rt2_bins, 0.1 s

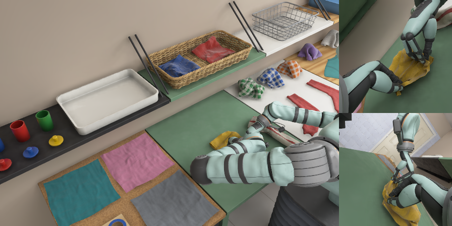R 440 -7 27, 4 42 -90, 7 90 43, 0, tips 13 30 105, 17 42 105, 3 39 106. L 441 79 36, 14 -1 -99, -98 11 -14, 0, tips 12 -31 106, 17 -40 105, 5 -38 105. Base. Camera -146 796 1028, 64 -42 -65, -58 -81 -4

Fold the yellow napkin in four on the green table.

0 128 128 128 128 128 128 254 128 128 128 128 128 128 128 128 128 128 128 128 128 128 128 255 128 128 128 128 128 128 128 128 128 128 128 128
